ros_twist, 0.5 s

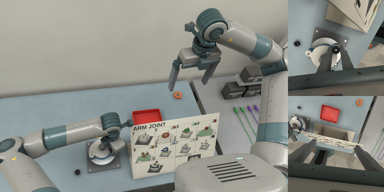R 487 -191 470, 0 0 -100, 0 -100 0, 128. L 446 114 111, 0 0 -100, -93 -37 0, 25. Base. Camera 59 170 1079, 54 -24 -80, -29 -95 9

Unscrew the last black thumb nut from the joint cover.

right_twist: {linear: {x: 0.000, y: 0.000, z: 0.000}, angular: {x: 0.00, y: 0.00, z: 0.00}}
right_gripper: {position: 0.128}
left_twist: {linear: {x: -0.001, y: 0.000, z: 0.000}, angular: {x: 0.00, y: 0.00, z: 2.18}}
left_gripper: {position: 0.000}
cmd_vel: {linear: {x: 0.000, y: 0.000}, angular: {z: 0.000}}
